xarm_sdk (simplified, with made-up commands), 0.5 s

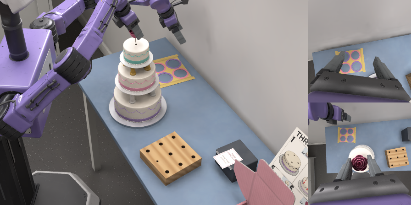R 438 194 400, 33 25 -91, 62 -79 1, 45. L 608 423 235, 46 9 -88, 18 -98 0, 86. Base. Camera 594 -1313 1474, -4 72 -69, 100 6 1
right.set_servo_cartesian([437.5, 194.1, 400.3, 179.7, -24.5, 38.2])
right.set_gripper_position(411)
left.set_servo_cartesian([608.5, 422.9, 235.1, -179.9, -28.1, 10.3])
left.set_gripper_position(778)
base.move(0.0, 0.0, 0.0)

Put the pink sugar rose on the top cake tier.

right.set_servo_cartesian([439.4, 195.7, 364.7, 179.7, -24.8, 38.2])
right.set_gripper_position(385)
left.set_servo_cartesian([608.0, 422.2, 235.7, -179.9, -28.1, 10.3])
